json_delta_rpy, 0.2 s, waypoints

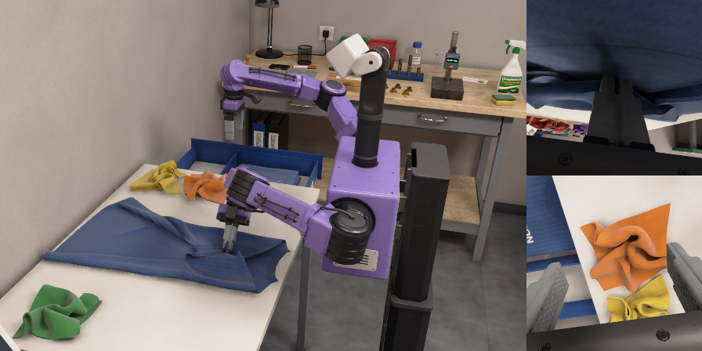R 517 -434 384, 0 0 -100, 5 100 0, 94. L 432 -34 177, 4 67 -75, -100 5 0, 3. Base. Camera 32 1342 1159, 18 -87 -46, -98 -22 2

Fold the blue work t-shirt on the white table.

{"right": {"position": {"x": -0.5, "y": 0.0, "z": -0.4}, "rotation": {"roll": 0.0, "pitch": -0.1, "yaw": 0.0}}, "left": {"position": {"x": 0.3, "y": -0.1, "z": 0.3}, "rotation": {"roll": 0.0, "pitch": 0.1, "yaw": 0.0}, "grip": 0.14}, "base": {"forward": 0.1, "left": 0.0, "turn_left": 0.0}}
